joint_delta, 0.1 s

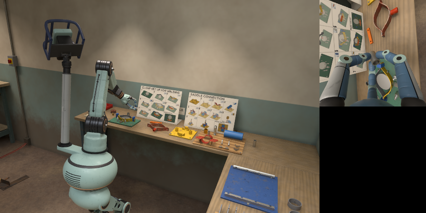R joints -23 14 112 -68 50 -64, 514 40 1026, 51 -51 -69, -49 49 -72, 16, tips 0 -13 144, 16 8 145, -15 7 145. Torso joints 239. Base. Camera -1127 -937 1685, 86 39 -32, 42 -91 3

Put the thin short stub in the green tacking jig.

R458492589300456628485t500502499i482496491m518497491 B500500500
